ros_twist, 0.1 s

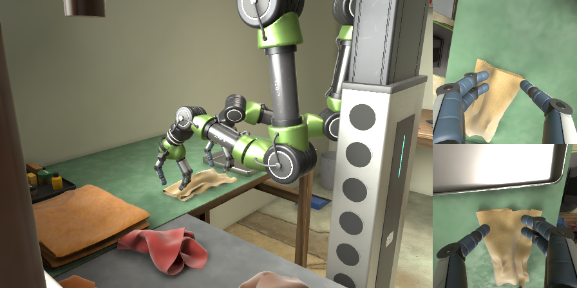R 422 43 46, 3 0 -100, -100 -3 -3, 53, tips 0 -34 145, 12 35 146, -12 35 146. L 421 260 47, 2 0 -100, 94 34 2, 52, tips 0 35 145, 12 -35 147, -12 -34 146. Base. Camera -468 974 534, 66 -68 -30, -72 -69 -1

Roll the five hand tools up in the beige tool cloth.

right_twist: {linear: {x: -0.034, y: 0.002, z: -0.005}, angular: {x: -0.03, y: -0.13, z: 0.00}}
right_gripper: {position: 0.045}
right_thumb: {thumb_x: 0.000, thumb_y: 0.041, thumb_z: -0.002}
right_index: {index_x: 0.000, index_y: -0.037, index_z: -0.002}
right_middle: {middle_x: 0.000, middle_y: -0.026, middle_z: -0.002}
left_twist: {linear: {x: -0.043, y: -0.006, z: -0.006}, angular: {x: 0.00, y: 0.00, z: 0.00}}
left_gripper: {position: 0.043}
left_thumb: {thumb_x: 0.000, thumb_y: -0.064, thumb_z: -0.012}
left_index: {index_x: 0.000, index_y: 0.048, index_z: -0.002}
left_middle: {middle_x: 0.000, middle_y: 0.041, middle_z: -0.002}
cmd_vel: {linear: {x: 0.000, y: 0.000}, angular: {z: 0.00}}
